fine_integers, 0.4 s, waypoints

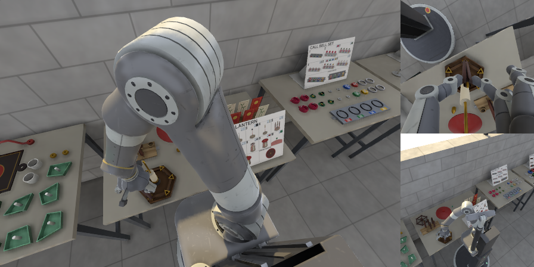R 303 304 955, 3 5 -100, 50 86 6, 16, tips 0 -21 175, 30 95 176, 0 18 177, -30 100 174. Base. Camera 8 133 1680, 55 -19 -81, -33 -95 0
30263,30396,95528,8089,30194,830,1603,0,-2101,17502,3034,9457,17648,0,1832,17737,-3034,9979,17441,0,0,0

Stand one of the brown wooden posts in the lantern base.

30253,30323,95385,8087,30199,815,2423,0,-2646,17525,3034,9423,17663,0,2258,17772,-3034,10043,17430,-4,3,1
